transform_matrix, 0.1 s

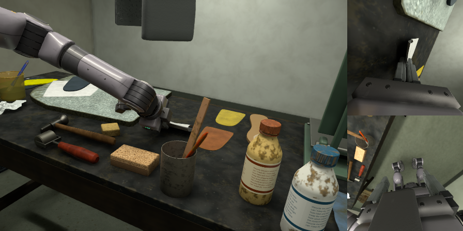R 341 2 352, 0 0 -100, 0 -100 0, 94. L 529 498 25, 50 58 -64, 42 49 77, 6. Camera 293 -194 357, 33 86 -38, 94 -33 6
right matrix: 1.000 0.000 0.000 0.341 0.000 -1.000 0.000 0.002 0.000 0.000 -1.000 0.352; gripper: 0.094
left matrix: -0.755 0.420 0.504 0.529 0.656 0.485 0.578 0.498 -0.002 0.767 -0.642 0.025; gripper: 0.006

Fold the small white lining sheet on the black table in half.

right matrix: 1.000 0.000 0.000 0.341 0.000 -1.000 0.001 0.002 0.000 -0.001 -1.000 0.352
left matrix: -0.755 0.420 0.504 0.534 0.656 0.485 0.579 0.502 -0.002 0.767 -0.641 0.032; gripper: 0.045
